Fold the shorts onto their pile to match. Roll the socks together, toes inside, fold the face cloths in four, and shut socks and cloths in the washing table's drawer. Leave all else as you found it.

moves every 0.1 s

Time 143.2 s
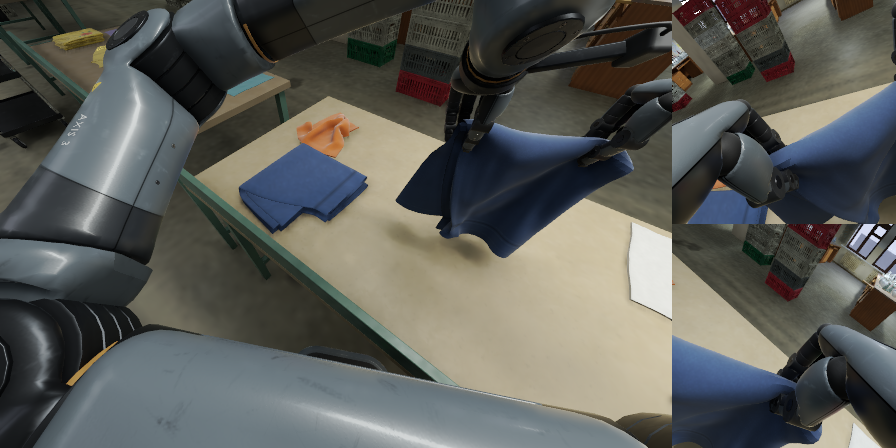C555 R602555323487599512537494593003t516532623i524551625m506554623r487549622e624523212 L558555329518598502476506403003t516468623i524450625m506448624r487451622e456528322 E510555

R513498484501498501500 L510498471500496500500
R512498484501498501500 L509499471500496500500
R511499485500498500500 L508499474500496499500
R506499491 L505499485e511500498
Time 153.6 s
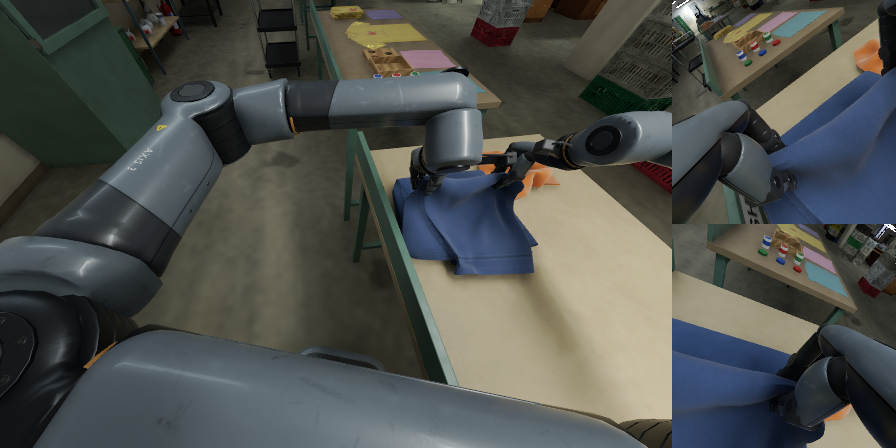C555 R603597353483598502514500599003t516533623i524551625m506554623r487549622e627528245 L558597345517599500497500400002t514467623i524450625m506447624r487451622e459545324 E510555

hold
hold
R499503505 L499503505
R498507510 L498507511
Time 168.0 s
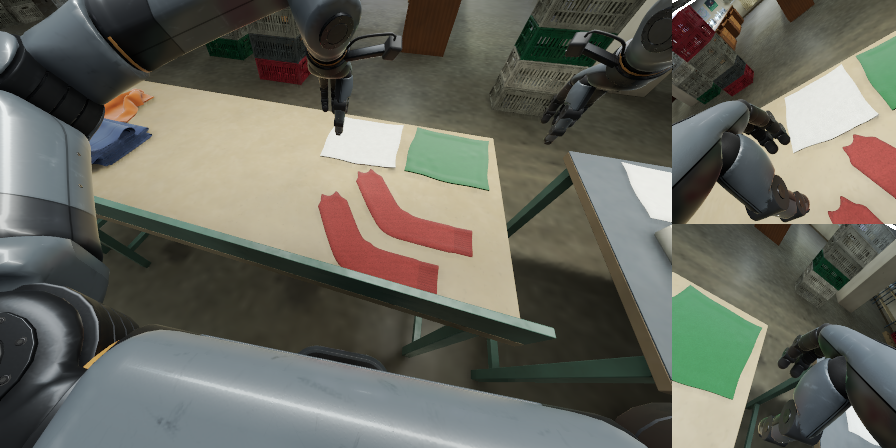C555 R615565358500600499551500586060t517508623i527585625m506585624r484585621e622516252 L505566365500600500496500400060t517492624i527415624m506415625r484415621e417531313 E510555

B505499473
R499500500 L499500500 B503499480
R499500501 B502499488
R498499501 L498500500
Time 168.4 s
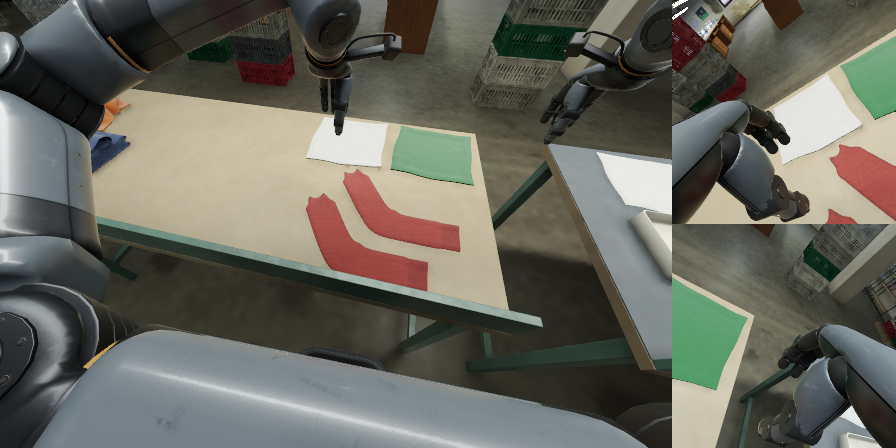C555 R614565359500600500551500586060t517508623i527585625m506585624r484585621e622516251 L505566365500600500496500400060t517492624i527415624m506415625r484415621e418531314 E510555

hold
R499500500
Re499497498
hold
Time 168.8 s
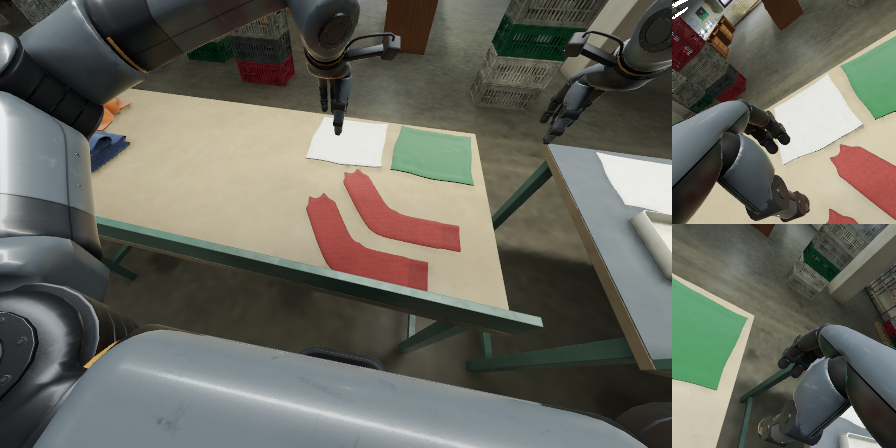C555 R614565359500600500551500586060t517508623i527585625m506585624r484585621e622516251 L504566365500600500496500400060t517492624i527415624m506415625r484415621e418531314 E510555

hold
hold
B500500500 E498501
E485505
E467510
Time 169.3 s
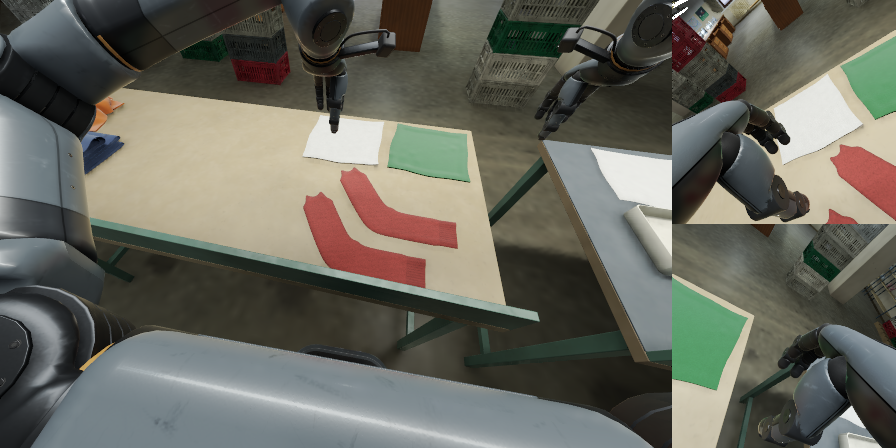C555 R612565360500600500549500587060t517508623i527585625m506585624r484585621e622515253 L502566365500600500498500400060t517492624i527415624m506415625r484415621e417531313 E509555

E458513
E466510
hold
hold
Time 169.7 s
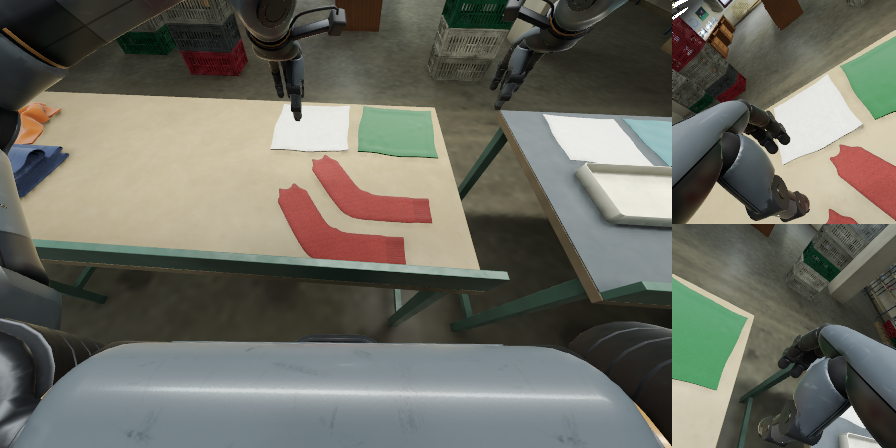C558 R592564376500600500536500593060t517508623i527585625m506585624r484585621e617514271 L483565364500600500513500401060t517492624i527415624m506415625r484415621e406530300 E500558

hold
hold
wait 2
R490500489500504500500t500498500i500502500m500502500r500502500 L499503499500499500500t500502500i500498500m500498500r500497500
R481501477500508500500t500495500i500505500m500505500r500505500 L498507498500497500500t500505500i500495501m500495500r500495500
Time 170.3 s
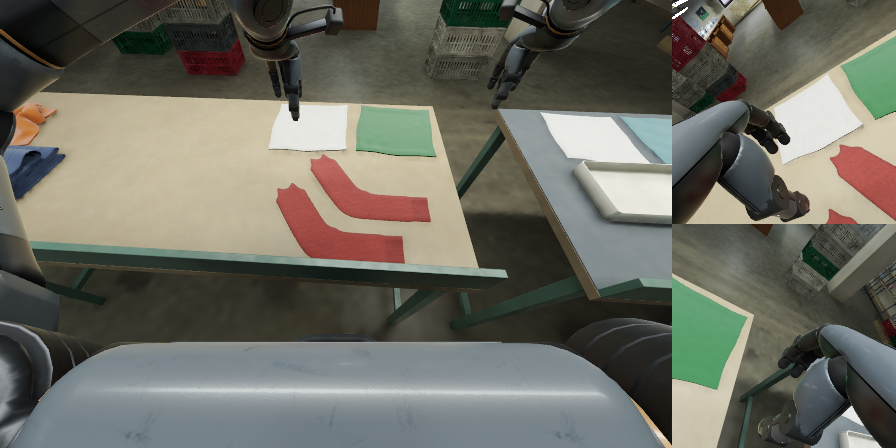C558 R589565375500600499537501593061t517508623i527585625m506585624r484586621e617514271 L481565364500600500514500401060t517492624i527415624m506415625r484415621e405530299 E500558

R476502472501510500500 L497509497500497500500
R475504471500510500500 L497509496500497500500i500497500
R475506471499511500500 L497511497500496500500
R475508470499511500500 L496513497500496500500
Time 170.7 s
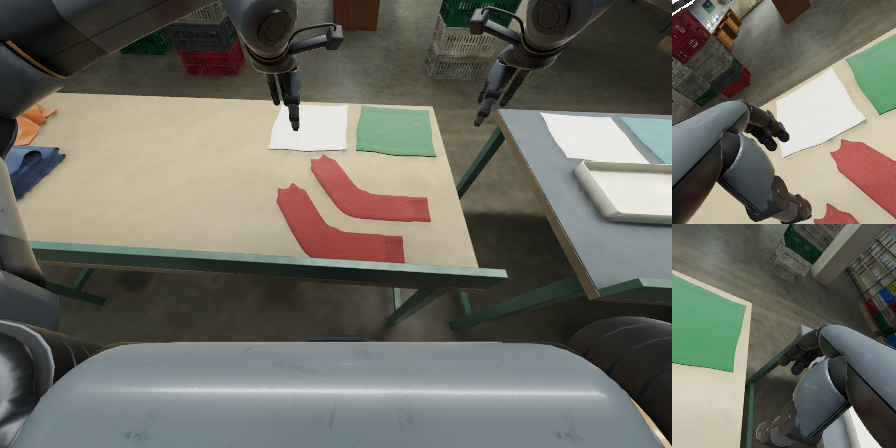C558 R579566362500600500551500586070t517504624i527590625m506590624r484590621e618513268 L480570363500600500519500402069t517496624i527410625m506410625r484410621e404531299 E500558

R474510469500511500500 L496514497500496500500
R474512469500512500500 L495515497500496500500
R474514469499513500500e492492509 L495516497500496500500
R474516470499513500500e490491512 L495517497500496500500
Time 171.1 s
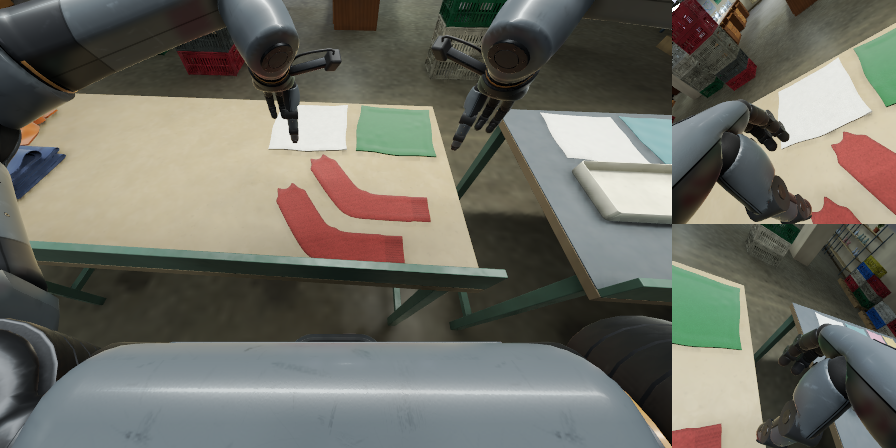C558 R567572349500600501566500575070t517504624i527590625m506590624r484590621e616511270 L478576361500600500525500403069t517496624i528410625m506410625r484410621e403533299 E500558

R475517470499513500500e488493515 L495518497500496500500
R476518471499513500500e487494518 L495519496500496500500
R477519471500513500500e485494520 L494520496500495500500
R477520472500513500500 L494520496500495500500
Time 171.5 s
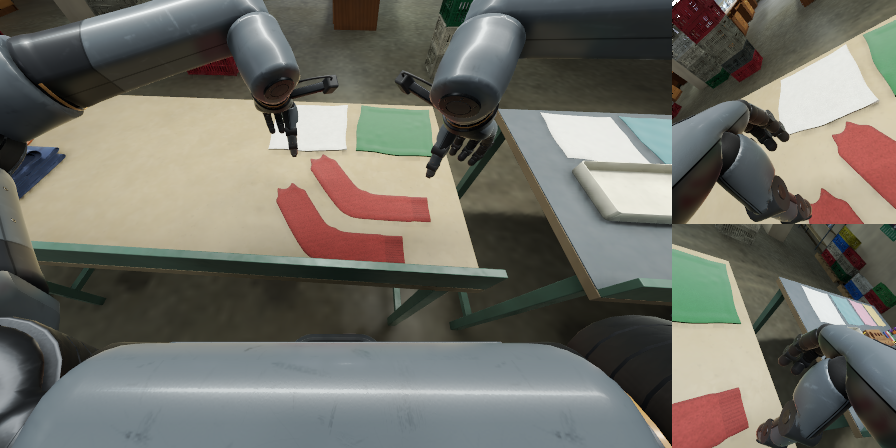C558 R557580336500600501580500560070t517504624i527590625m506590624r484590621e610508277 L476585360500600500532500405069t517496624i528410625m506410625r484410621e402536298 E500558

R478521473499513500500 L494521496500496501500
R480521475499512500500 L494521497500496501500
R481522477500511500500 L494521497500496500500
R483524477500510500500 L494522496500496500500
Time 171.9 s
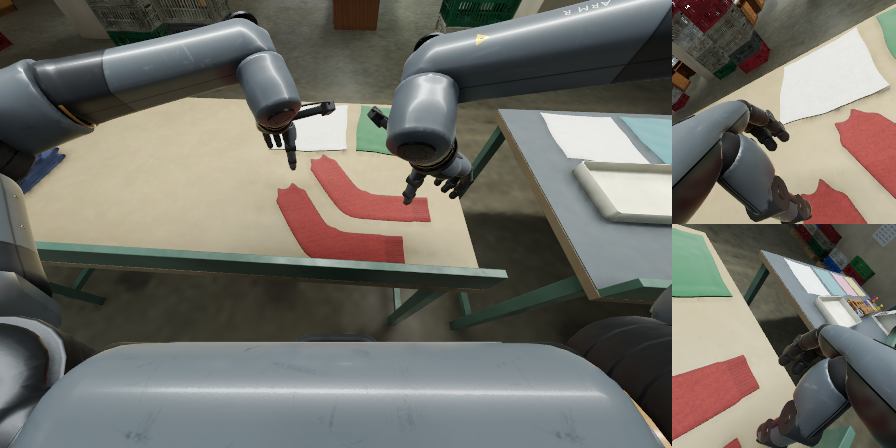C558 R548589325500600501590499544070t517504624i527590625m506590624r484590621e601508288 L473594358500600500538500407069t517496624i528410625m506410625r484410621e401539298 E500558

R484527479499509501500 L493523496500495500500
R485528481499508501500e477508523 L493523497500495500500
R486529482500508500500 L493523497500496500500
R487530483500507500500 L493523497500497500500
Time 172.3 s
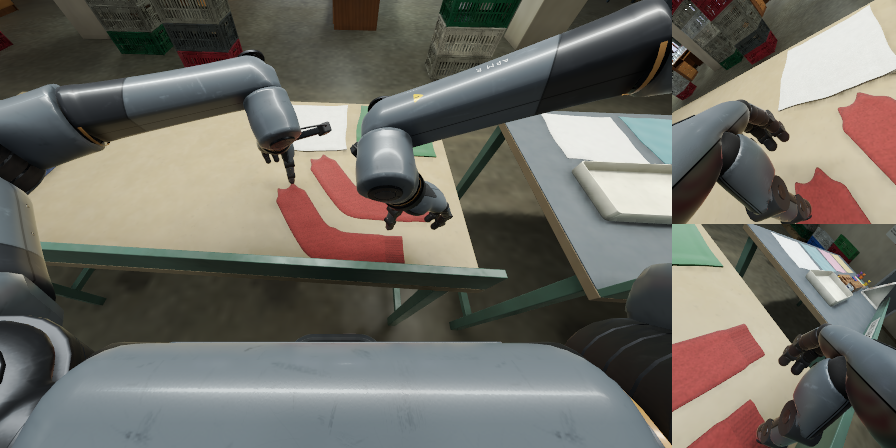C558 R542600317500600500594500534070t517504624i527590625m506590624r484590621e591512299 L471603357500600500544500410069t517496624i528410625m506410625r484410621e400543297 E500558

R489529485500507500500 L493522497500497500500
R491526488500506501500 L494519497500497500500
R495516493500504501500 L497512498500498500500
hold
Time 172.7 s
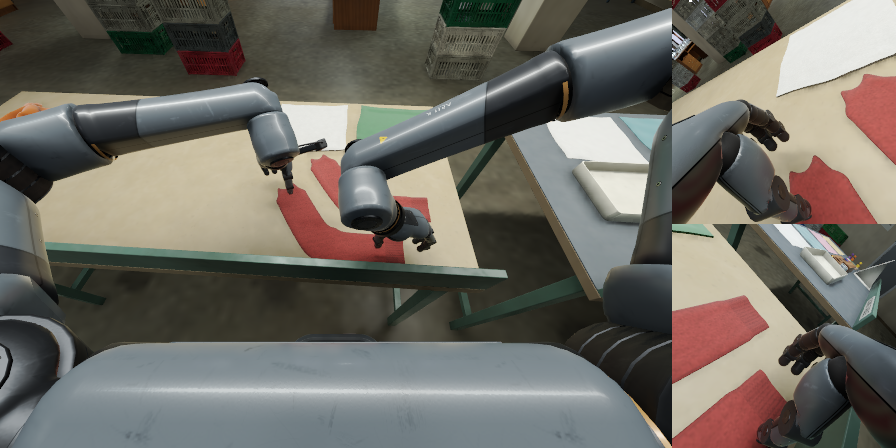C558 R537612311500600500597500524070t517504624i527590625m506590624r484590621e584518305 L468613356500600500548500412069t517496624i528410625m506410625r484410621e400546297 E500558

R500500499
hold
hold
hold
R501500500 L500500500
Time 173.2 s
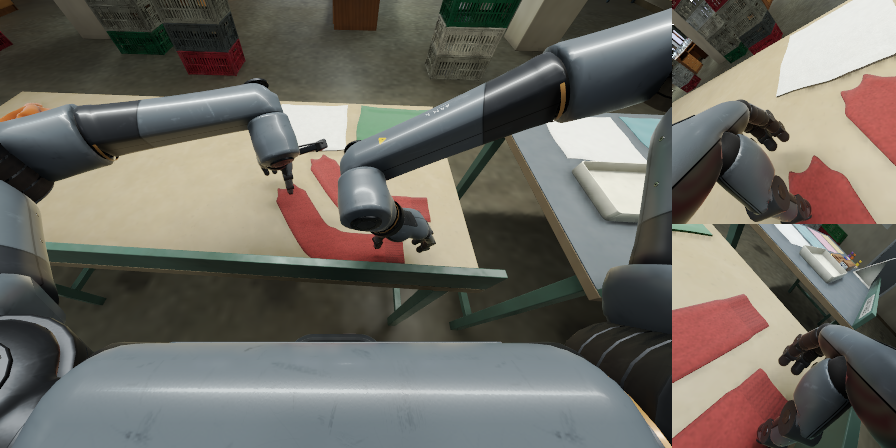C558 R537612311500600500597500523070t517504624i527590625m506590624r484590621e584518306 L468613356500600500548500412069t517496624i528410625m506410625r484410621e400546297 E500558

R501500501 L501500501
hold
L500500500
hold
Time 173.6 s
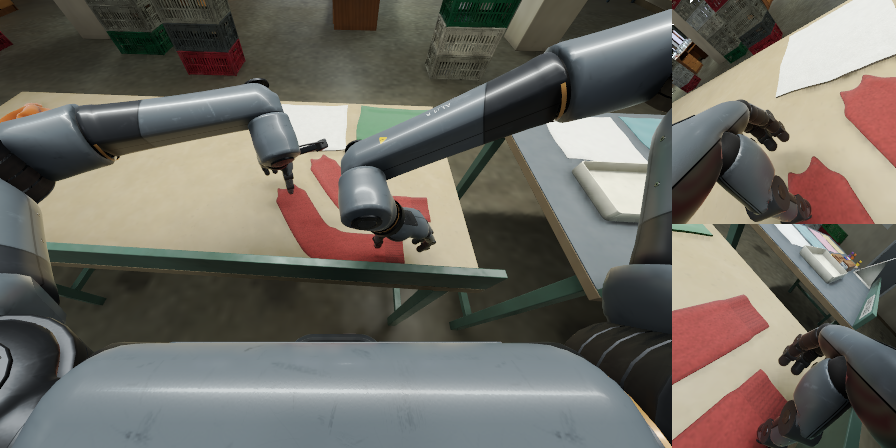C558 R537612311500600500597500523070t517504624i527590625m506590624r484590621e584518305 L468613356500600500548500412069t517496624i528410625m506410625r484410621e400546297 E500558

hold
R501503499 L501503499
R501506499 L502507498
R501508500 L503509498
R501509500 L503510498
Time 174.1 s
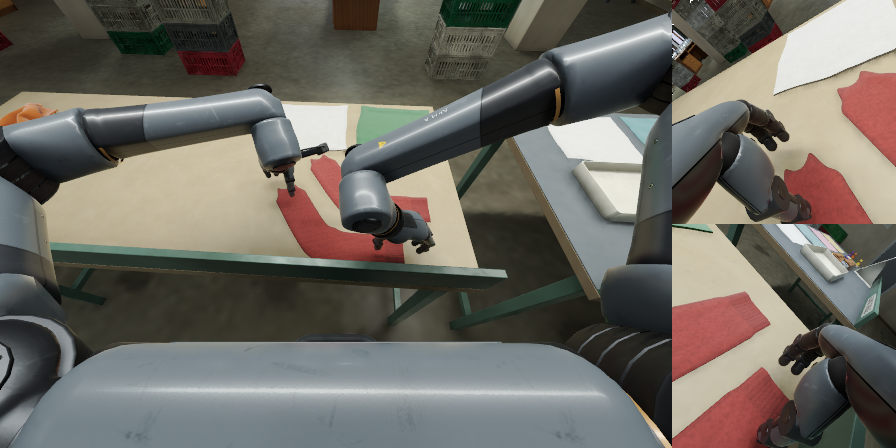C558 R537615311500600500597500523070t517504624i527590625m506590624r484590621e584520306 L469615355500600500548500412069t517496624i528410625m506410625r484410621e400548297 E500558

R501509500 L503511497
R500509500 L502510497
R500509500 L503509498
R501508500 L503509498
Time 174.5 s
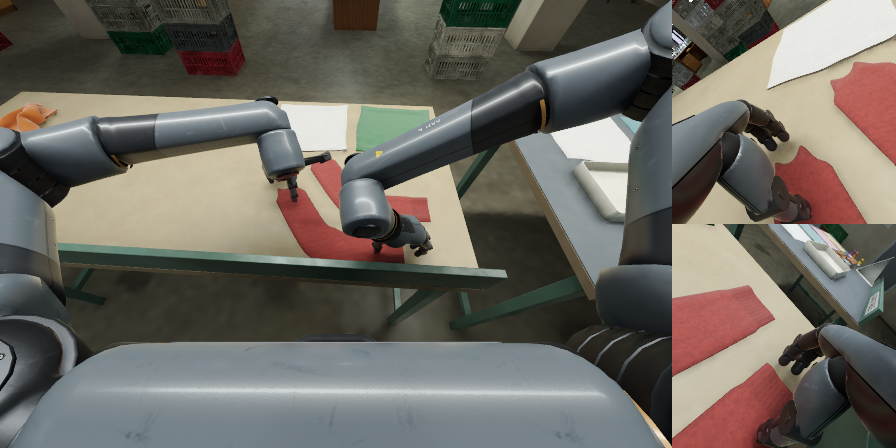C558 R538619311500600500597500523070t517504624i527590625m506590624r484590621e583522308 L470619354500600500548500412069t517496624i528410625m506410625r484410621e401550298 E500558

R501508500 L502509498
R501507499 L502508498
R500504499 L501505498
hold
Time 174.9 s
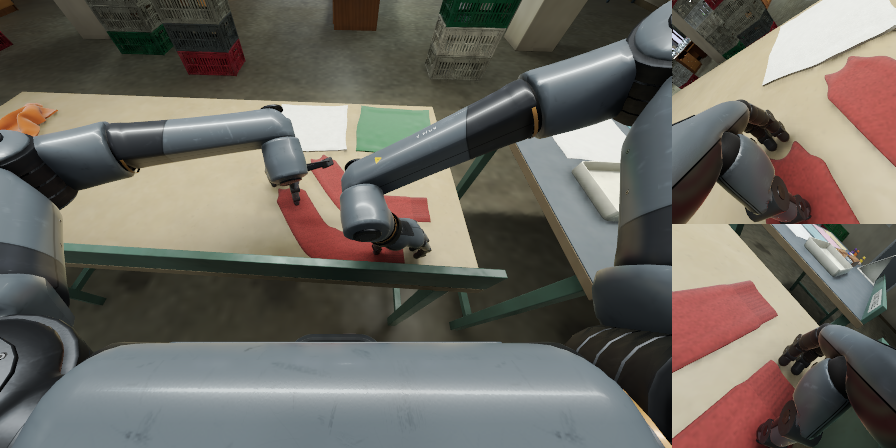C558 R538621311499600501597501523070t517503623i527590625m506590624r484590621e583523308 L471622354500600500548500412069t517496624i528410625m506410625r484410621e402551299 E500558

hold
hold
Rt500506500i500495500m500495500r500496500 L500503499t500495500i499505500m500505500r500505500
R499502500
R498502500t500506500i500495500m500495500r500496500 L501503498i499505500m500505500r500505500
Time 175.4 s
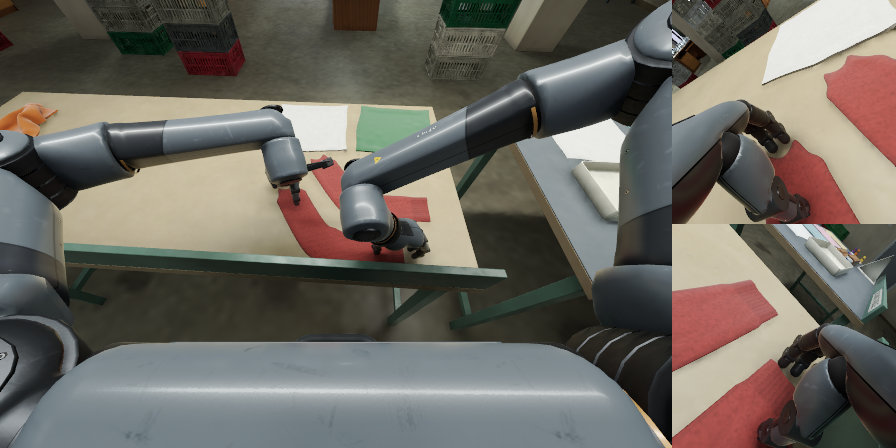C558 R537621311499600501597501523064t517506623i527586625m506586624r484587621e583524309 L471622353500600500548499412063t516494623i527414625m506414625r484415621e402551299 E500558

R498502500t500506500i500495500m500495500r500495500 L501503498t500495500i500505500m500505500r500505500
R498502500t500506500i500495500m500495500r500495500 Lt501495500i500505500m500505500r500505500
Rt500506500i500495500m500495500r500495500 L500503498t501495500i500505500m500505500r500505500
R499502500i500495500m500496500r500495500 L500503498t501495500i500505500m500505500r500505500
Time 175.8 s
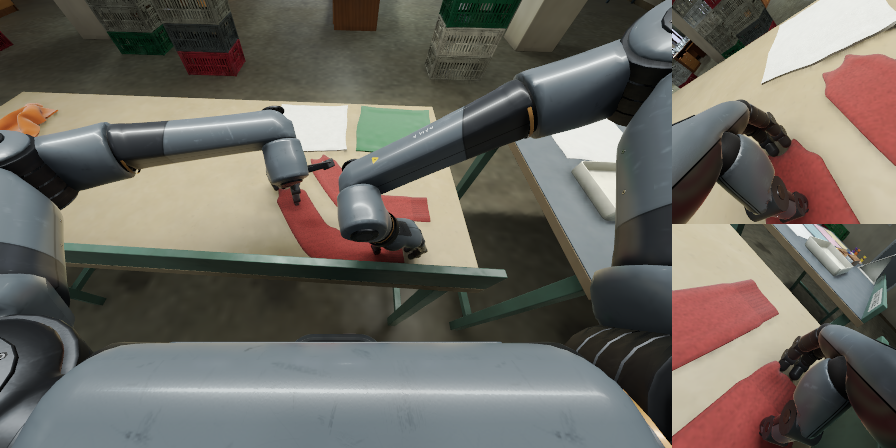C558 R537621311499600501597501523055t517510623i527581625m506580624r484581621e582524309 L472622353500600500548499412054t516491623i527420625m506420625r484420621e402551299 E500558

R498502499t500506500i500495500m500495500r500495500 L500503499t500495500i500505500m500505500r500505500
Ri500495500r500495500 L501503499t500494500i500505500m500505500r500505500
R498502500t500505500i500495500m500496500r500495500 L501503498i500505500m500505500r500505500
R498502500t500505500i500495500m500496500r500495500 L500503498t501494500i500505500m500505500r500505500
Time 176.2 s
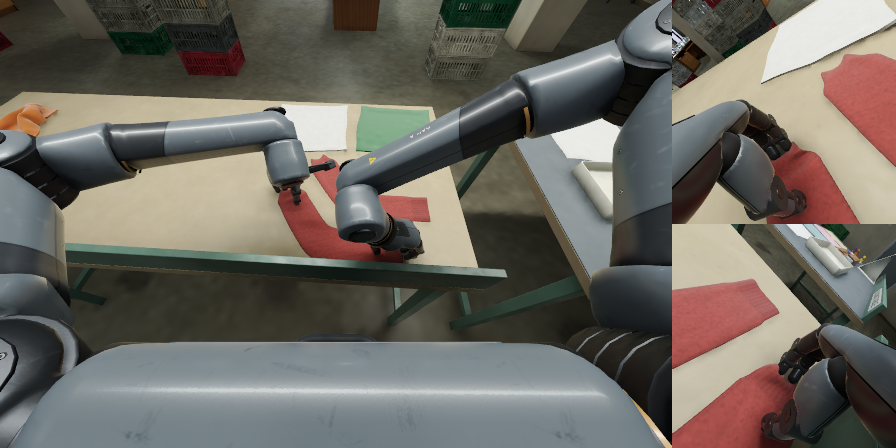C558 R536621311499600501597501523045t517514623i526575625m506576624r485575621e581524309 L472622352500600500548499412044t516487623i526426625m506426625r485426621e402551299 E500558

Ri500495500m500496501r500495500 L500503498t501495500i500505500m500505500r500505500
R499502500t500505501i500495500m500496501r500494500 Lt501495500i500505500m500505500r500505500
R498502500i500495500m500495500r500494500 L500503499t501495500i500505500m500505500r500505500
R498502500t500505500i500495500m500494500r501494500 L500503499t501495500i500505500m500505500r500505500
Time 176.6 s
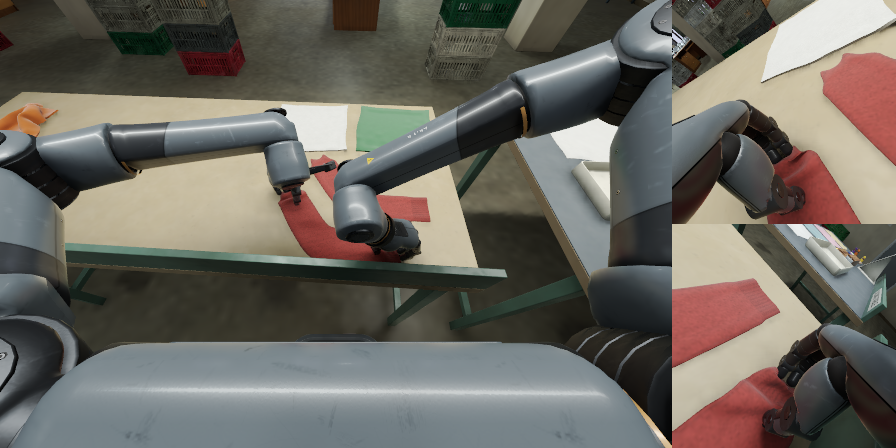C558 R535621311499600501597501523036t517517624i526569625m506570625r486568621e580524310 L472622351500600500548500412034t516484623i525432625m506433625r486432621e402551299 E500558

R498502500t500506500i500495500m500494500r501494500 L501503499t500494500i500505500m500505500r500505500
R498503499t500506500i499495500m500495500r501494500 L501503498i500505500m500505500r500505500
Rt500506500i499495500m500494500r501494500 Lt500494500i500505500m500505500r500505500
R499502500t500506500i499494500m500494500r501494500 L500503499t501495500i500505500m500505500r500505500
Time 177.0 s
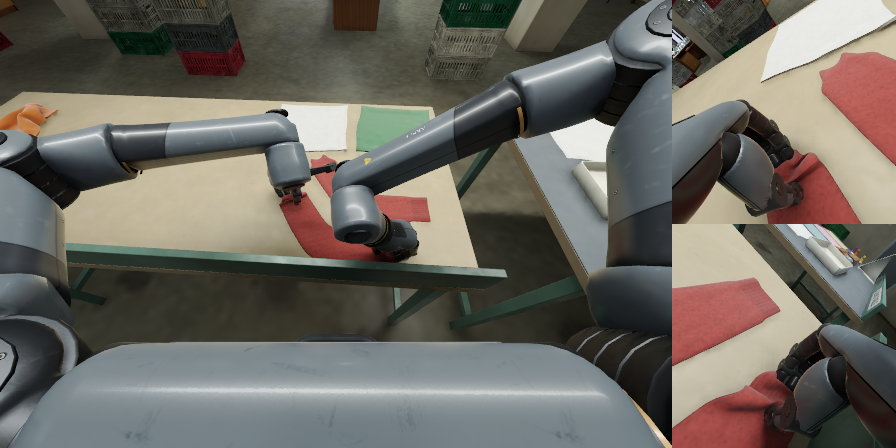C558 R534621310499600501597501523026t517521624i525564625m506564625r486561621e580524310 L473622350500600500548500412025t516480623i525437625m506438625r486438621e403552299 E500558

R499503500t500507500i499494500m500494500r501494500 L501503499t501495500i500505500m500505500r500505500
R498503500t500507500i499494500m500494500r501494500 L501503498t501494500i499505500m500506500r500505500
Rt500507500i499494500m500494500r501494499 Li499506500m500506500r500505500
R499503500t500507500i499494500m500494500r501494499 L500503499t501494501i499506500m500506500r500505500
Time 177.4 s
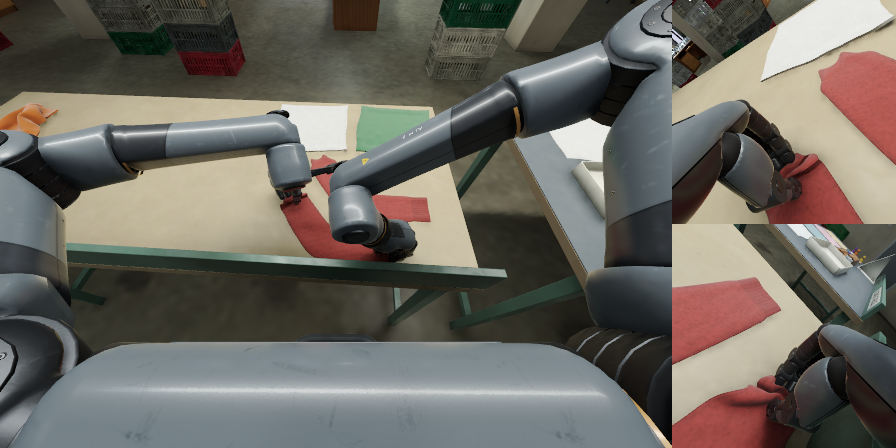C558 R533621310499600501597501523012t516527624i524556625m506556625r487553621e579525310 L473622350500600500548500412013t517475623i524444625m506445625r487445621e403552300 E500558

R499503500t500508499i499493499m500494499r501494500 L501503499t500494500i499506499m500506499r500505500
Rt500508499i499493498m500494499 Lt500494500i499506499m500506499r500505500
Rt500503499m500494499r500497500 Lt500492500i500506499m500505500r500505500
Rt502515496i499493497m500496498 Lr500504500
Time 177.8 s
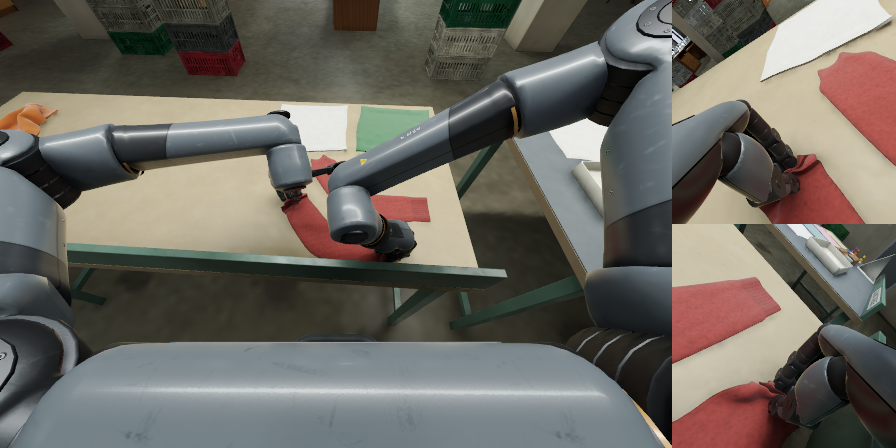C558 R533621310499600501597501523003t516531624i524550624m506551625r487548621e578525311 L474622349500600500548500412003t516471624i524450625m506451625r487450621e403552300 E500558

Rt504528490i499486494m500493496 Lt501496500i500501500m500501500
Rt505538483i498480491m500491494 L499504500t503482494i499509496m500505497
Rm500490494 Lt504469488i499517493m500509495
Ri498479490m500489494 Lt506461482i498522489m500512493
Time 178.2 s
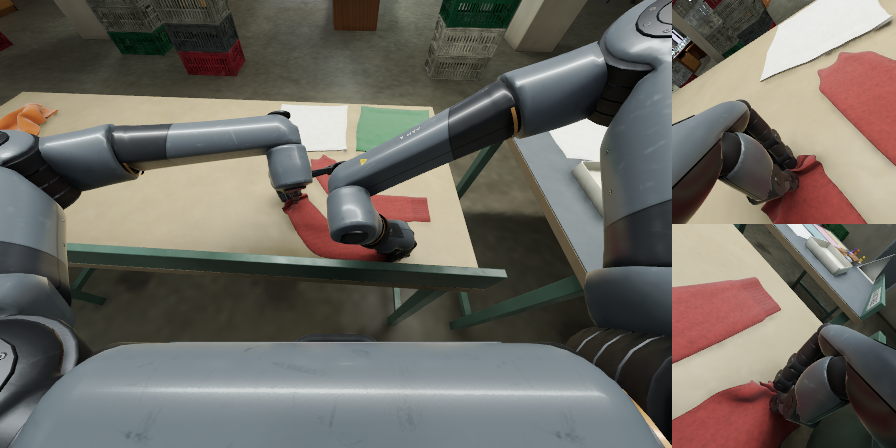C558 R533621310499600501597501523000t516534624i524549625m506551625r487548621e578525311 L474622349500600500548500412000t516467624i524451624m506452625r487452621e403552300 E500558

R501499501t506537482i498479489m500488494 L500499501
R502492503i498478489 L500493503
R503486505m500487494e504487494 L502486504t506462482
R504483504 L504483504
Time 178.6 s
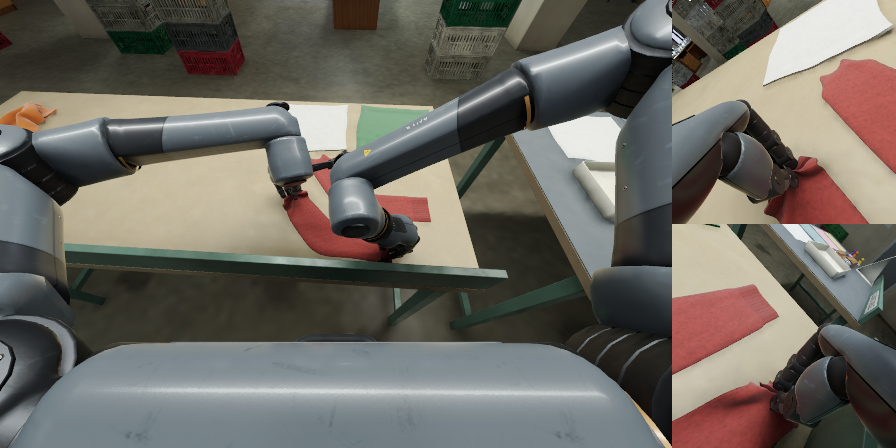C558 R533618311499600500597500523000t516534624i524549625m506551625r487548621e579522309 L474619349500600500548500412000t516467624i524451624m506452625r487452621e403550299 E500558

R504484505t506538482 L505483506
R505486507m500487493 L506485507t506462481
R507488509 L507488509
R508490511m500486493 L508490511
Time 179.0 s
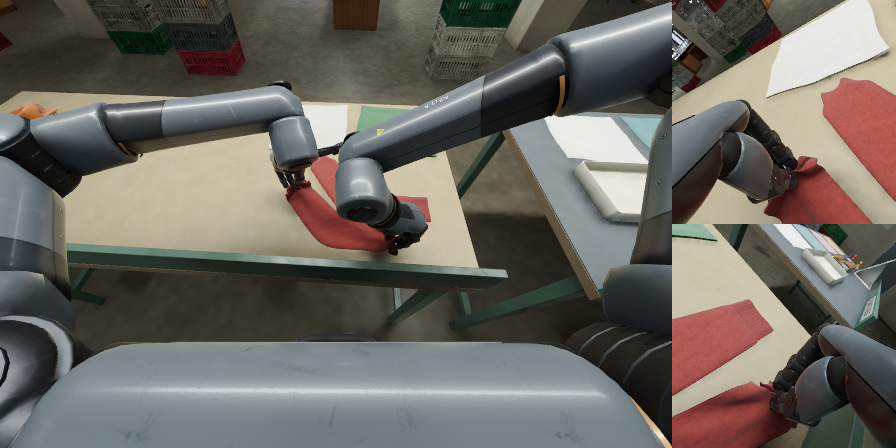C558 R536611314499600500597500523000t516534624i524549625m506551626r487548621e584517305 L477612353500600500548500412000t516467624i524451624m506452625r487452621e405548301 E500558

R509492513 L509492513
R511492516 L511492515
R513493517 L512492517
R513495518t506539481 L513494518
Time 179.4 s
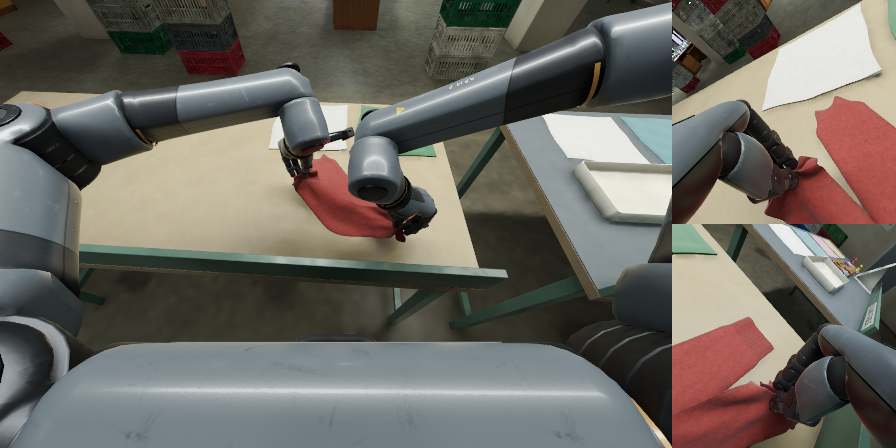C558 R541607321499600500597501523000t516534624i524549624m506550626r487548621e589515302 L482608360500600500548500412000t516467624i524451624m506452625r487452621e410547305 E500558

R513497518 L513496519
R513498518 L513498518
R512500517 L512501517
R512503517 L512503517
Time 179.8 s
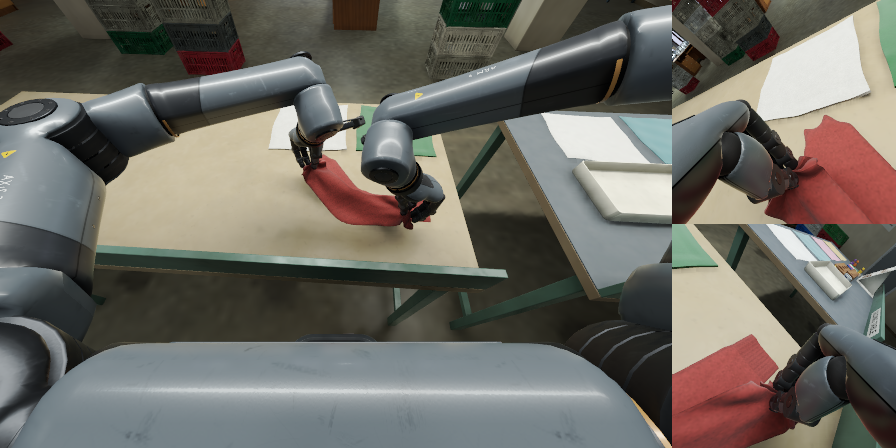C558 R547607329499600500597501523000t516534624i524549625m506550626r487548621e593515300 L487608368500600500548500412000t516467624i524451624m506452625r487452621e417548309 E500558

R512506517 L512505517
R512508517 L512508516
R511509515 L511509515
R509509512 L509509512
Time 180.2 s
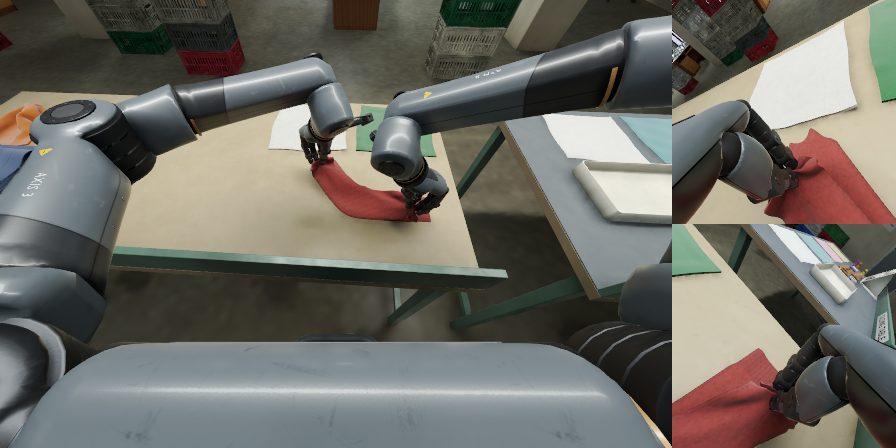C558 R552610336500600500597500523000t516534624i524549625m506550626r487548621e595517299 L492611375500600500548500412000t516467624i524451624m506452625r487452621e425550311 E500558

R507510510 L507511510
R506512509 L506513508
R505514507 L505514507
R504515505 L504514506
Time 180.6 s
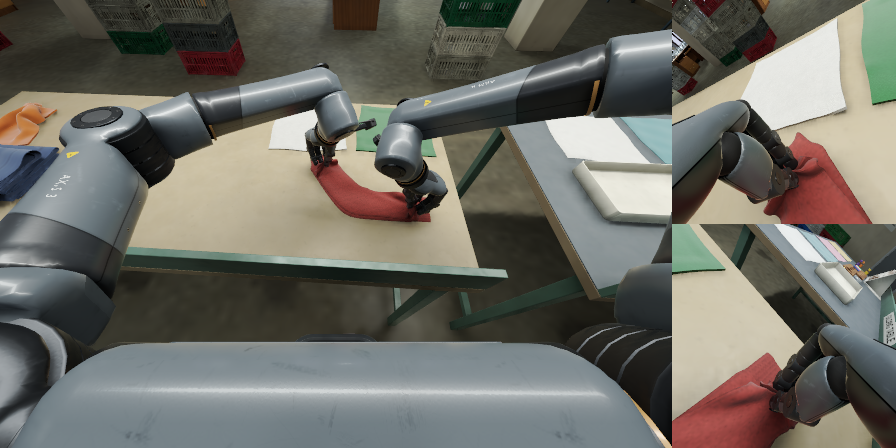C558 R554615340500600500597500523000t516534624i524549625m506550626r487548621e595520300 L495616379500600500548500412000t516467624i524451624m506452625r487452621e430552313 E500558

R503511503 L503511504
R501505501
hold
hold
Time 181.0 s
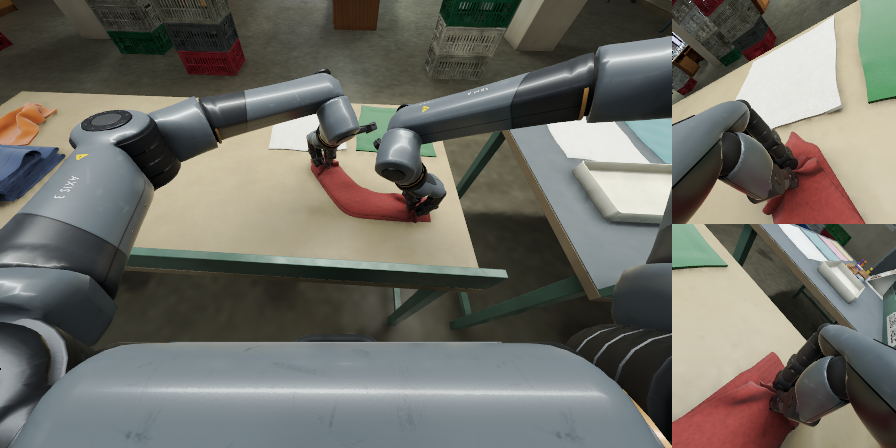C558 R555618341500600500597500523000t516534624i524549625m506550626r487548621e595522301 L496619380500600500548500412000t516467624i524451624m506452625r487452621e431554313 E500558

hold
R502500501t505534485i499482491m500489494r500502500 L499500502t505466484i499518491m500508494r500498500
R505500501t502516494i500500499m500503498r499511501 L498500504t503483494i500502498m500495499r499489501
R506500501t501494499i502517501m500516499r498521501 L497500504t501505499i502484500m500478502r498477502
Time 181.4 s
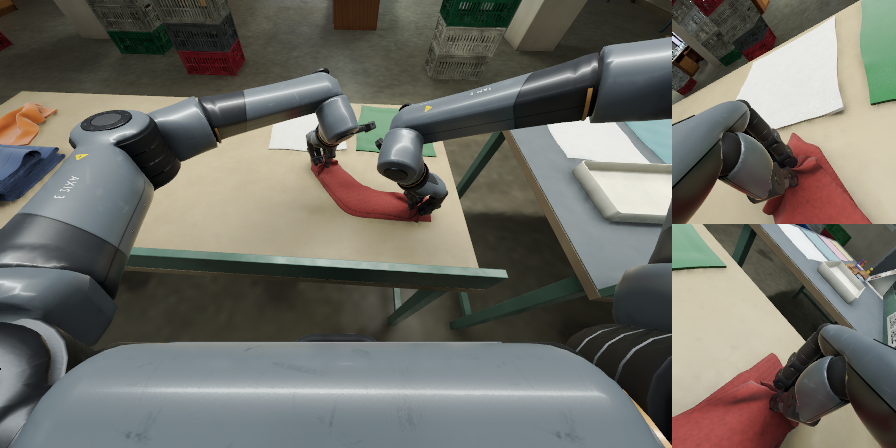C558 R556618341500600500597500523000t516535624i524551625m506552626r487551621e595522301 L495619381500600500548500412000t516466624i524449625m506450625r487449621e431554313 E500558

R506500501t500486500i502517500m500520499r498522500 L497499504t501513500i502479500m500478500r498482500
R505499501t500482500i502521499m500517499 L497499504t501518500i502479499m500482499r499490499
R505499501t500489500i501512499 L498500504t500512501i501488500m500493499r499494498
R506500501i501506500 L498500504t500504500i500496500
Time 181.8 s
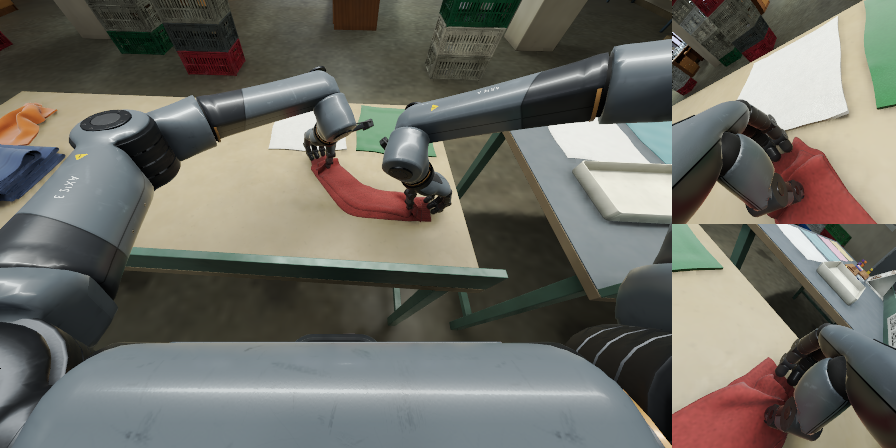C558 R558618341499600500597500523035t517521623i526572624m506572624r485572621e597522300 L494619382500600500548500412035t517479623i526427624m506427624r485431621e431554313 E500558

R506500501m500501500 L498499504
R505500501t500501500i500499500 L498499504i500501500r500498500
R505500501 L497500505
R506500501 L497500505
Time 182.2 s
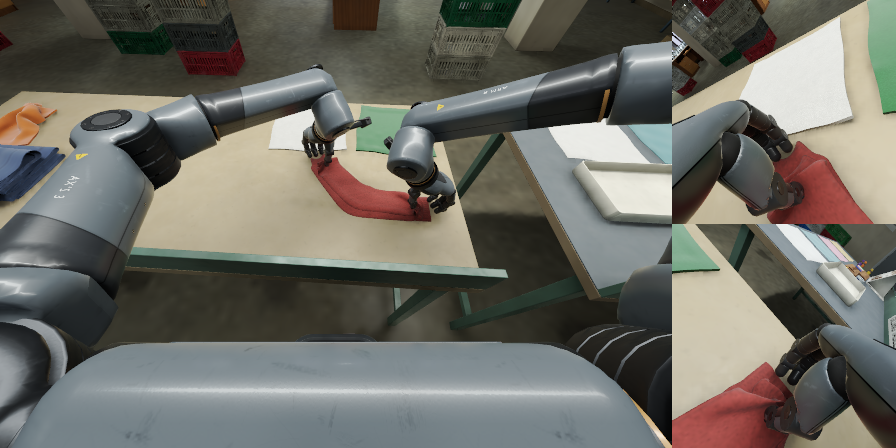C558 R561618342500600500597500523036t517521623i526573624m506573624r485573621e598522299 L493619385500600500548500412035t517480623i526427625m506427625r485427621e431554313 E500558

R506500501 L498500504
R505500501 L498499504
R505500502 L497499504
R506500502e501497498 L497499504
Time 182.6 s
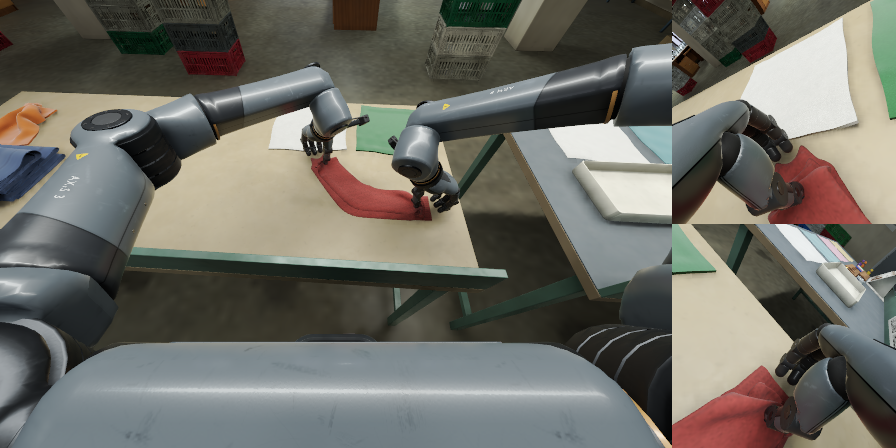C558 R563618343500600500597500523035t517521623i526572624m506573624r485573621e600522298 L492619387500600500548500412036t517480623i526427625m506427625r485427621e431553313 E500558

R505500501 L498500504
R503499500 L499500502
hold
R500500500
hold
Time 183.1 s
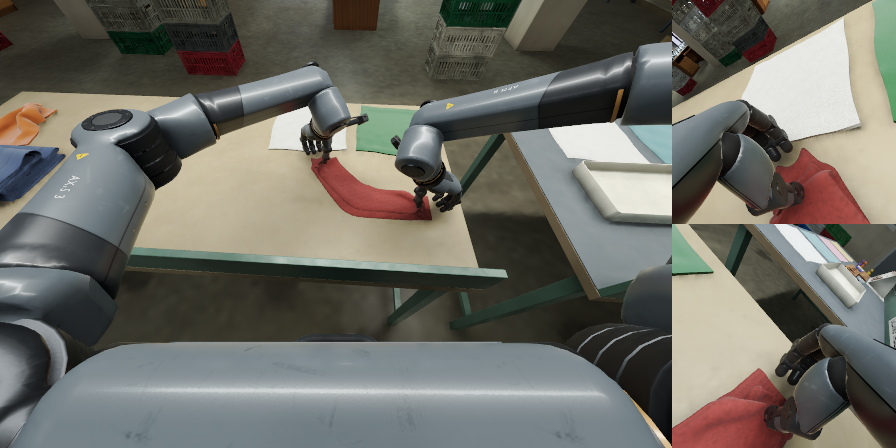C558 R565618343499600500597500523035t517521623i526572624m506573624r485573621e600521297 L491619387500600500548500412036t517480623i526427625m506427625r485427621e431554313 E500558

R501498500t500496500i500504500m500503500r500504500 L499498501
R508489502t500491500i501509500m500509500r499510500 L498489506
R515479504500499500500t500486500i501514500m500514500r499513500 L496478510
R512477503500497500500t500486500i501514500m500514500r499514500 L492475507500501500500
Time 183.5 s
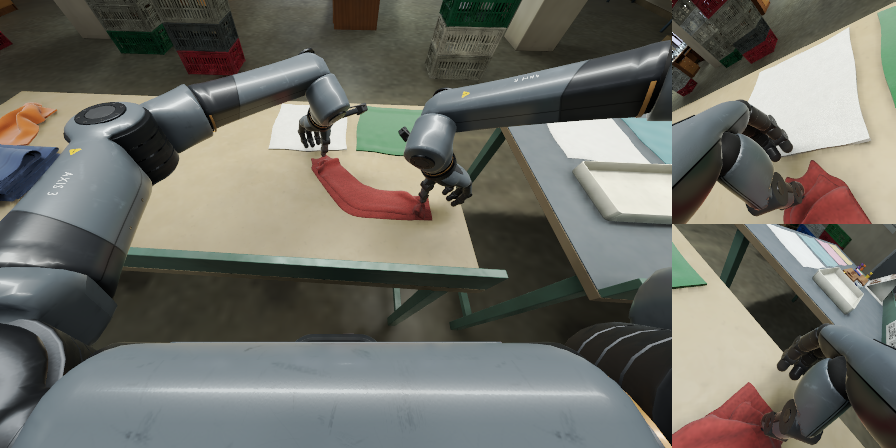C558 R569612344499600500597500524057t517511623i527584625m506584624r484584621e603519293 L490613390500600500548500412035t517479623i526427625m506427625r485427621e431551313 E500558

R505480500500495500500i501509500 L487478502
R500482500500492499500 L481480497500502500500e481493495
R497484500500491499500 L476481494500503500500e472494491
R496486499500490500500 L470482491500503500500
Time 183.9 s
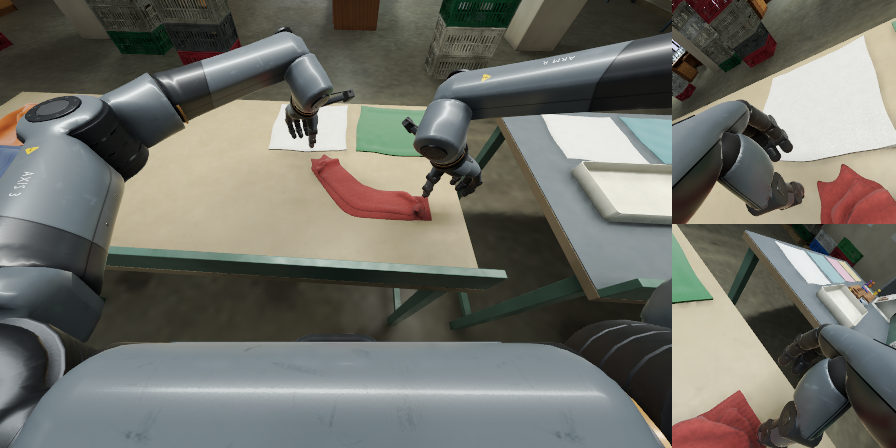C558 R569605344500600500593500536070t517504623i527590625m506590624r484590621e606516288 L481604389500600500545500410035t517479623i526427625m506427625r485427621e423548311 E500558

R495487499500489500500 L465481488500503500500
R494488498500489500500 L461483485499503500500
R493488498500489500500 L459483484499504500500
R493488499500489500500 L458484482500504500500
